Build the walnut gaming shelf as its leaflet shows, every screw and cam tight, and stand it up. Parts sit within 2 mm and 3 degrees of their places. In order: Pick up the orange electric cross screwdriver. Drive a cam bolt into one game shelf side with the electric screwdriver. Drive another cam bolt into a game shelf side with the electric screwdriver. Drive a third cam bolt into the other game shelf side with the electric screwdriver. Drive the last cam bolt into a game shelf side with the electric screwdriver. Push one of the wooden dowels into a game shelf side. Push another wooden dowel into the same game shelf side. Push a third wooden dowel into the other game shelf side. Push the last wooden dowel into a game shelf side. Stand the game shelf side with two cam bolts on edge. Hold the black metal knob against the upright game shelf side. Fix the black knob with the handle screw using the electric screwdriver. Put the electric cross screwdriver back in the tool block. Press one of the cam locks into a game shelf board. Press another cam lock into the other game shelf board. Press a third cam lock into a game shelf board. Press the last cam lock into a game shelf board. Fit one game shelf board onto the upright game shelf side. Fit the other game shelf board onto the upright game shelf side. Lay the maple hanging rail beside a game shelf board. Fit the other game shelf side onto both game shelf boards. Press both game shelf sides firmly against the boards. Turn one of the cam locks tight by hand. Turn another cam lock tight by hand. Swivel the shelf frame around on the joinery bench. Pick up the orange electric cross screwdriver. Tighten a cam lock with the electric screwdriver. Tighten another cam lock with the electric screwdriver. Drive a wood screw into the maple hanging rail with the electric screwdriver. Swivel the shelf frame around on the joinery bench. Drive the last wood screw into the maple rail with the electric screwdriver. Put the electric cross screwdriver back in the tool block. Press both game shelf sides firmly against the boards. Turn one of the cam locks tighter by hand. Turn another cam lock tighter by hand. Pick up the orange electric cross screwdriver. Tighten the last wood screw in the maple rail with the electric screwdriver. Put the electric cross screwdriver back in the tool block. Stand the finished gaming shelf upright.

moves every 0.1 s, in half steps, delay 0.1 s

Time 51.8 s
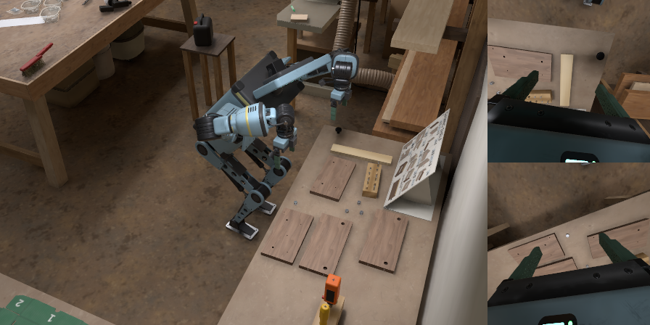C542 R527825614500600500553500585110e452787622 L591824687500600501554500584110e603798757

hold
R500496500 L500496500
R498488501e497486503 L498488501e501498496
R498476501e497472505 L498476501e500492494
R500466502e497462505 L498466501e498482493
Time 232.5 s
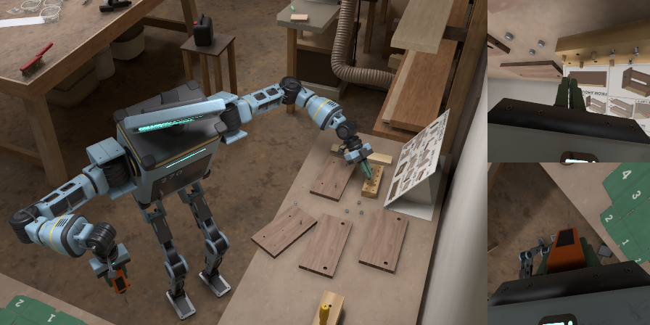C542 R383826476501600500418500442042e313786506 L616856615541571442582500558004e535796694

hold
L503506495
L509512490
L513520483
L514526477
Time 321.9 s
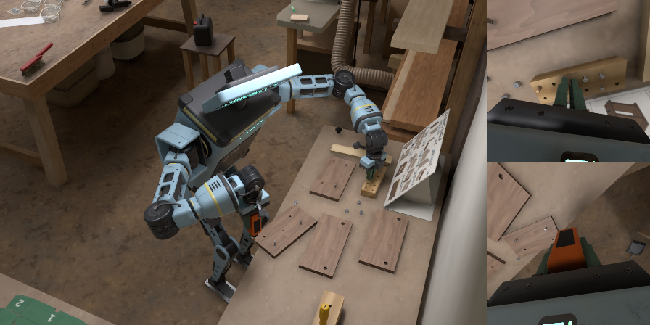C542 R494823528500600501418500443042e423783503 L619869626500600500582500557006e594793697

L500476502
L500456500
L495442497
L467450485
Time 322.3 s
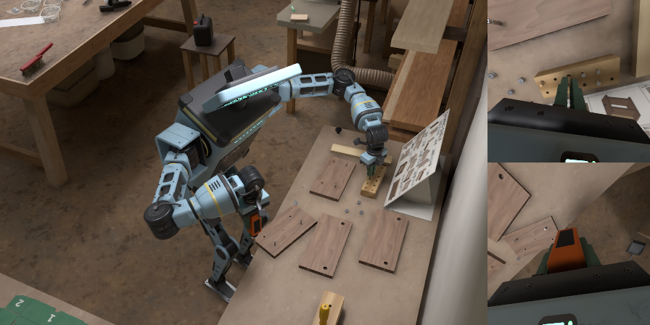C542 R494823528500600501418500443042e423783503 L618860625500600500582500557006e594790698

L435466470e502484490
L411486453e505488472
L394500445e506496460
L385506440500500502500e505500446
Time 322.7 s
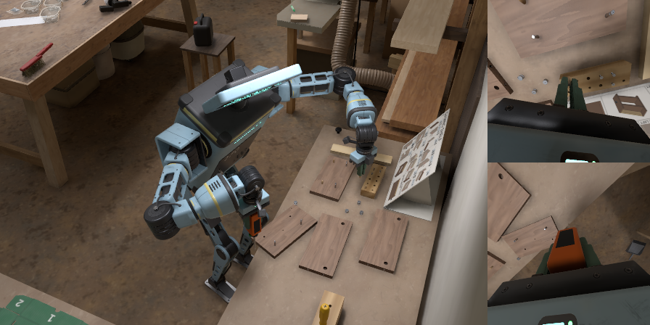C542 R494823528500600501418500443042e423783503 L603856618501600500582499557006e595787695

L385510440e505502439
L387510441e503504431
L384510442e499506421
L385506440e492506407
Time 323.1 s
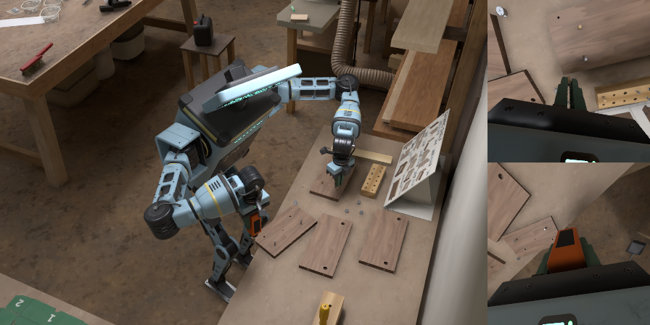C542 R494823528499600501418500443042e423783503 L575858604500600500582500557006e595788677

L387506441e487508404
L386508443e480510400
L386508443500500500500e470510396
L387508441e461512393
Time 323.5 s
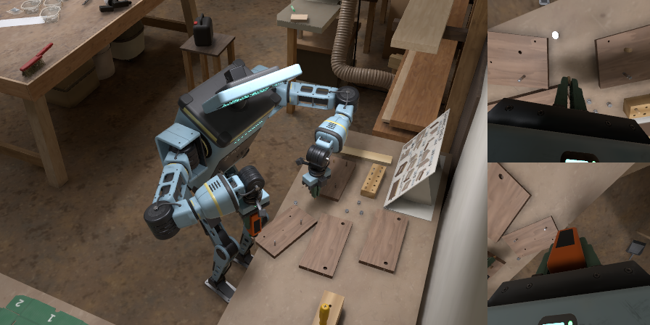C542 R494823528499600501418500443042e423783503 L552859593500600500582500557006e593789661

L393510442e453512398
L418518455
L448524469
L477516484
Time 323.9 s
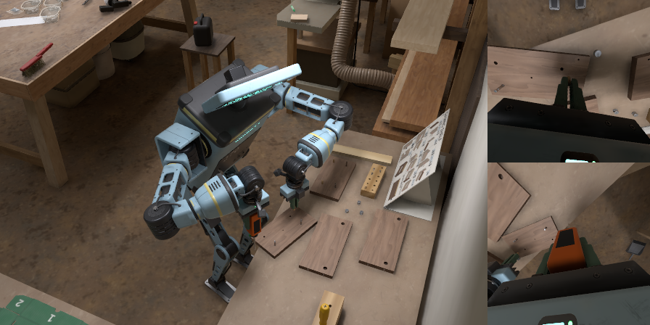C542 R493823528499600501418500443042e423783503 L532862582500600500582500557006e584792640

hold
hold
hold
hold
L498508501
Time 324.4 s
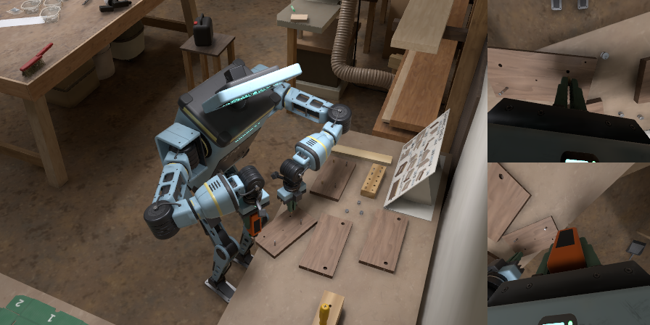C542 R494823528500600501418500443042e423783503 L530864580500600500582500557006e582794637

L495516503
L493524502
L494524500
L496520499
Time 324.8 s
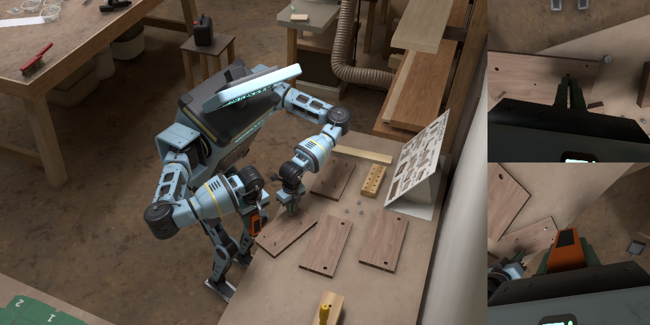C542 R494823528500600501418500443042e423783503 L529867581500600500582500557006e581796637

L500514500
L502508500
L500506500
hold
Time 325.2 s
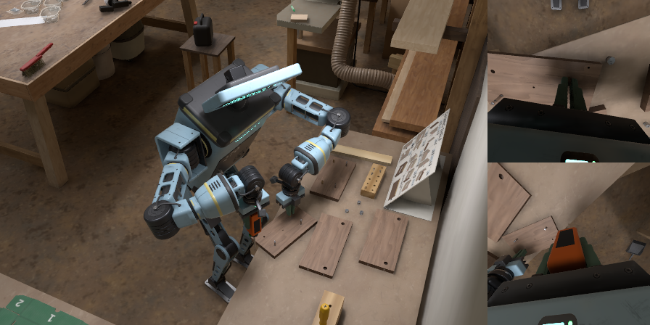C542 R494823528500600501418500443042e423783503 L529870581500600500582500557006e581798636

hold
hold
L500500500
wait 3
L500500500500500500511
hold
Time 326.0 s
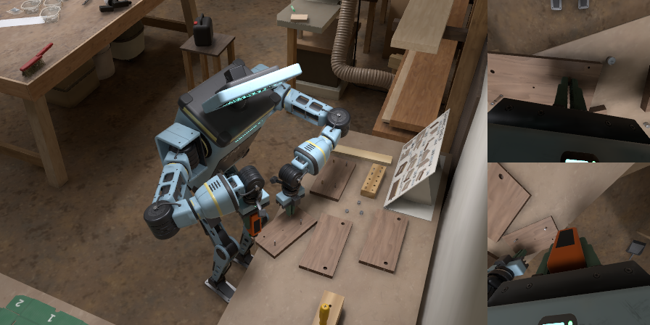C542 R494823528500600501418500443042e423783503 L529870581500600500582500557006e581798636

hold
hold
L500496500
L500488502
L500482502
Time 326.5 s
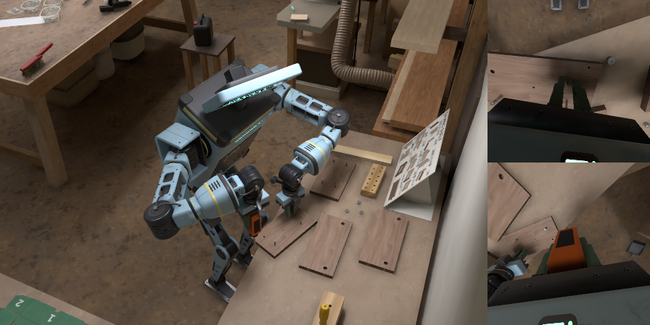C542 R494823528500600501418500443042e423783503 L529869581500600500582500557017e581797636

L500478500
L500480500
hold
L500498502
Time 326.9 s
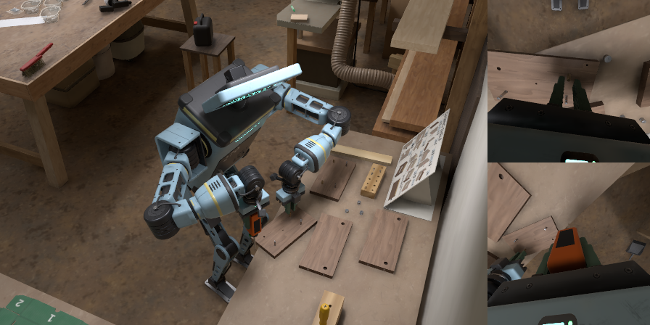C542 R494823528500600501418500443042e423783503 L529865581500600500582500557017e581796637

L500500500500500500483
L500500500
hold
hold
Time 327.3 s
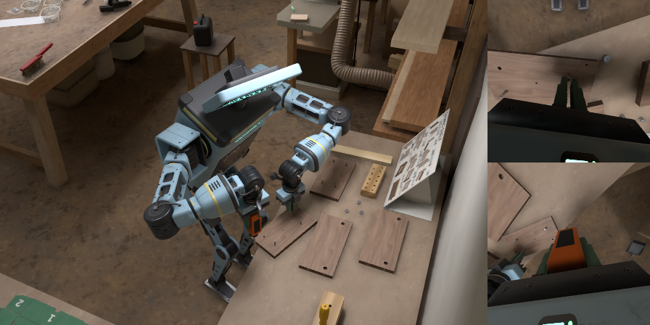C542 R494823528500600501418500443042e423783503 L529865581500600500582500557000e581795637

hold
L500506500
L500514500
L500518500
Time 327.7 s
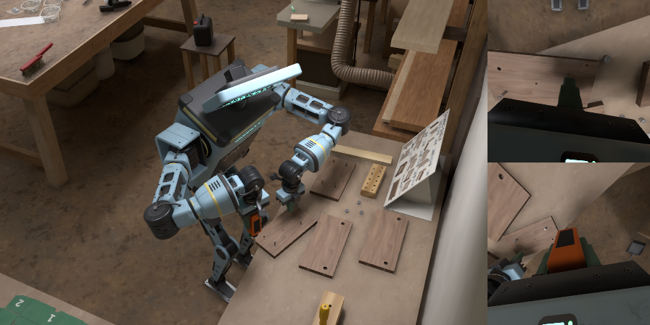C542 R494823528500600501418500443042e423783503 L529867581500600500582500557000e581796637

L500518500
L500518500
L500524500
L500528500
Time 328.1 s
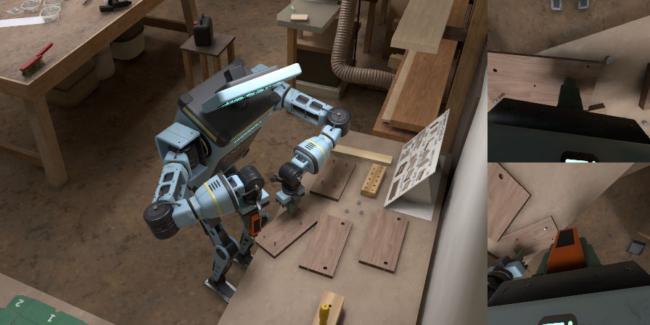C542 R493823528500600501418500443042e423783503 L529869581500600499582500557000e581798637

L500530500
L500530500
L500532500
hold
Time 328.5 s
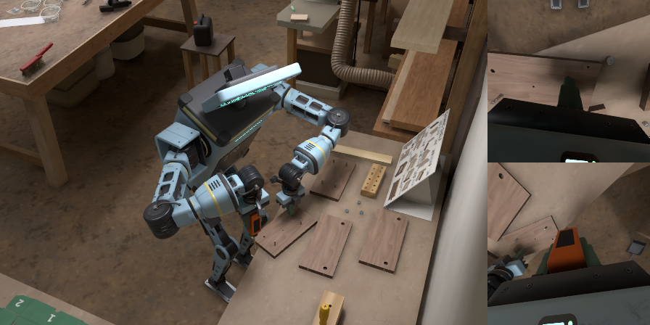C542 R493823529500600501418500443042e423783503 L529869581500600499582500557000e581798637

L498532500
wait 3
L498526501
L500516502
L500498502
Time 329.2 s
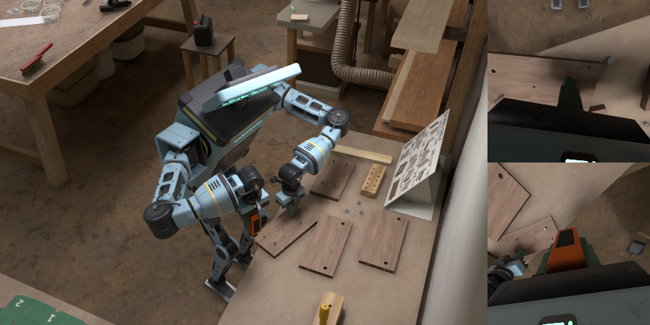C542 R493823529500600501418500443042e423783503 L529869581500600499582500557000e581798636

L500478502e502480500
L500458500
L498454500
L500472500
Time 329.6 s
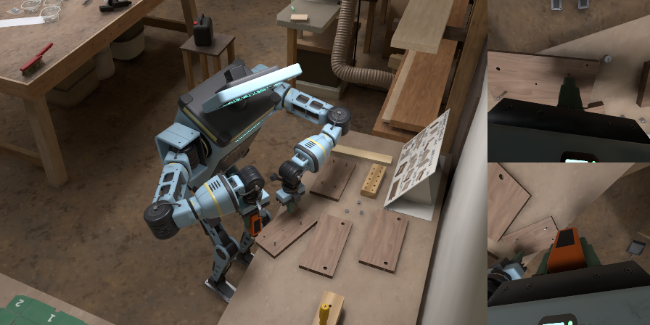C542 R494822528500600501418500443042e423783503 L529865581500600500582500557000e581795637

L500490500
hold
hold
hold
B500496500
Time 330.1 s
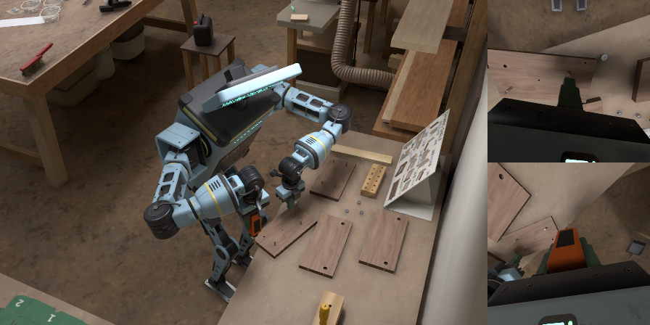C542 R494823528500600501418500443042e423783503 L529861581500600500582500557000e581793637

B499490500
B499484500
B499478500
B498473500
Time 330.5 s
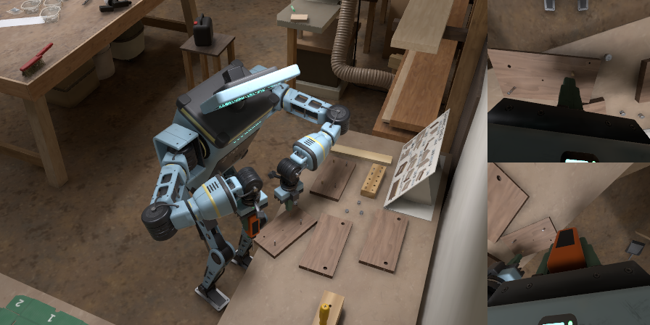C542 R490823525499600501418500443042e418783499 L525861577500600500582500557000e577793632

B498469500
B498467500
B498466500
B498467500
